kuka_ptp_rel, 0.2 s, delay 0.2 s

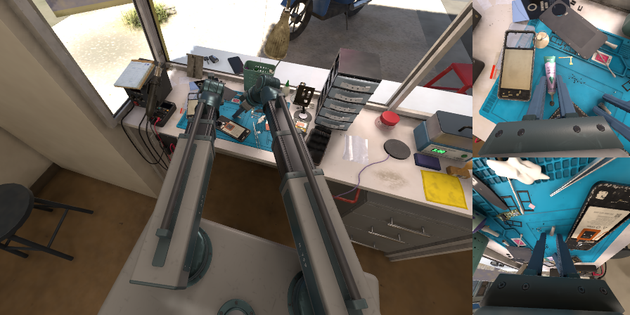R joints -26 106 106 25 -70 -53, 638 215 21, 14 50 -85, -96 27 0, 20. L joints 11 41 41 -12 -59 -157, 636 328 24, 47 28 -84, 50 -86 -1, 20. Torso joints 516. Camera 28 22 672, 51 16 -85, 31 -95 0

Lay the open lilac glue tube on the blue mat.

L: GRIP(32.7)
